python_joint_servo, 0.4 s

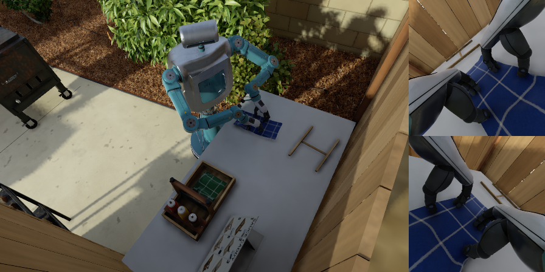R joints 69 15 -86 93 39 -56 48, 472 73 16, -7 10 -99, 78 63 1, 48, tips 15 15 125, 24 78 125, 6 78 125. L joints 40 44 -64 128 11 -88 85, 429 163 16, 4 -12 -99, -97 -24 -1, 48, tips 14 -15 124, 21 -78 125, 4 -77 125. Torso joints 280. Base. Camera 1195 -572 1330, -55 22 -81, 55 82 -15
right.servo_j([1.196, 0.256, -1.497, 1.624, 0.688, -0.974, 0.841])
right.gripper.move(0.048)
right.move_thumb(0.015, 0.015, 0.125)
right.move_index(0.024, 0.078, 0.125)
right.move_middle(0.006, 0.078, 0.125)
left.servo_j([0.703, 0.767, -1.113, 2.235, 0.195, -1.538, 1.489])
left.gripper.move(0.048)
left.move_thumb(0.014, -0.015, 0.124)
left.move_index(0.021, -0.078, 0.125)
left.move_middle(0.004, -0.077, 0.125)
torso.move(0.280)
base.move(0.000, 0.000, 0.000)

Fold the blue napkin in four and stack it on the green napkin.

right.servo_j([1.191, 0.253, -1.500, 1.616, 0.687, -0.970, 0.840])
right.gripper.move(0.038)
right.move_thumb(0.015, 0.021, 0.125)
right.move_index(0.024, 0.073, 0.125)
right.move_middle(0.006, 0.073, 0.125)
left.servo_j([0.699, 0.768, -1.116, 2.229, 0.196, -1.530, 1.489])
left.gripper.move(0.039)
left.move_thumb(0.016, -0.019, 0.124)
left.move_index(0.021, -0.073, 0.125)
left.move_middle(0.004, -0.073, 0.126)
